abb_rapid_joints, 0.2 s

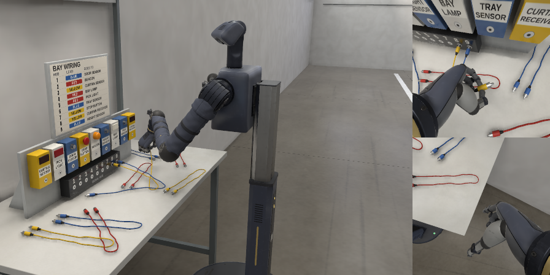R joints -37 67 43 110 80 -93 17, 314 -490 208, -50 21 -84, 84 -11 -53, 72, tips 15 -12 123, 15 106 124, 6 43 74, -10 40 67, -22 39 60. L joints 35 4 -53 91 14 -92 102, 514 -65 96, -7 -50 -86, -74 -56 39, 3, tips 18 -34 106, 19 -58 108, 7 -45 62, -10 -43 56, -22 -42 51. Torso joints 830. Base. Camera -435 1806 803, 31 -91 -29, -95 -33 2
T_ROB_R: MoveAbsJ [-36.5,67.3,42.7,109.7,79.6,-93.2,16.8], vmax, fine, tool0;
T_ROB_R: g_MoveTo 71.7;
T_ROB_R: Set_thumb [15.1,-12.3,123.0];
T_ROB_R: Set_index [15.3,105.6,123.7];
T_ROB_R: Set_middle [6.0,43.2,74.0];
T_ROB_R: Set_ring [-9.7,39.7,66.6];
T_ROB_R: Set_little [-21.6,39.3,59.7];
T_ROB_L: MoveAbsJ [34.8,3.6,-52.6,91.0,14.1,-92.4,101.6], vmax, fine, tool0;
T_ROB_L: g_MoveTo 2.7;
T_ROB_L: Set_thumb [18.4,-33.8,106.1];
T_ROB_L: Set_index [19.1,-57.7,107.8];
T_ROB_L: Set_middle [6.6,-45.4,62.2];
T_ROB_L: Set_ring [-9.8,-42.6,55.7];
T_ROB_L: Set_little [-22.2,-42.3,50.8];
Set_torso [830.1];
Set_base [0.0,0.0,0.0];

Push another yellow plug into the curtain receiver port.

T_ROB_R: MoveAbsJ [-36.5,67.4,42.6,109.7,79.6,-93.1,16.8], vmax, fine, tool0;
T_ROB_R: g_MoveTo 71.6;
T_ROB_R: Set_thumb [14.9,-11.9,123.1];
T_ROB_R: Set_index [15.4,105.7,124.1];
T_ROB_R: Set_middle [6.0,43.0,74.5];
T_ROB_R: Set_ring [-9.8,39.8,66.4];
T_ROB_R: Set_little [-21.5,39.3,59.6];
T_ROB_L: MoveAbsJ [37.1,-1.0,-50.6,86.0,14.7,-95.8,111.7], vmax, fine, tool0;
T_ROB_L: g_MoveTo 0.0;
T_ROB_L: Set_thumb [19.6,-43.4,101.1];
T_ROB_L: Set_index [20.5,-48.0,102.5];
T_ROB_L: Set_middle [6.6,-45.1,62.4];
T_ROB_L: Set_ring [-10.7,-42.4,55.7];
T_ROB_L: Set_little [-21.7,-41.9,50.9];
